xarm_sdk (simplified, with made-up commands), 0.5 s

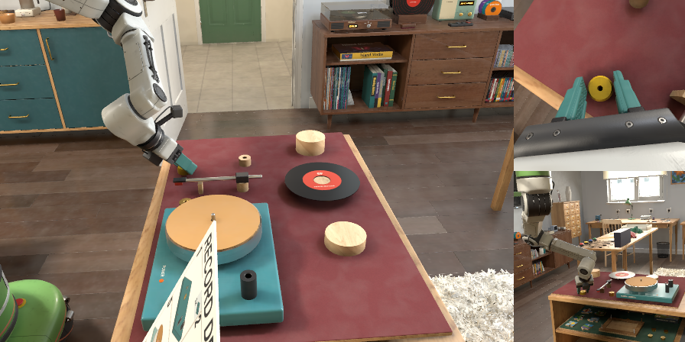R 718 30 29, 47 40 -79, 65 -76 0, 42. Base. Camera 869 -948 562, 3 87 -50, 100 -5 -3
arm.set_servo_cartesian([717.9, 30.3, 29.0, 179.9, -38.1, 40.7])
arm.set_gripper_position(381)
base.move(0.0, 0.0, 0.0)

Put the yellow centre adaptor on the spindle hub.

arm.set_servo_cartesian([718.4, 29.1, 41.5, 179.8, -38.1, 40.7])
arm.set_gripper_position(238)
base.move(0.1, 0.0, 0.0)
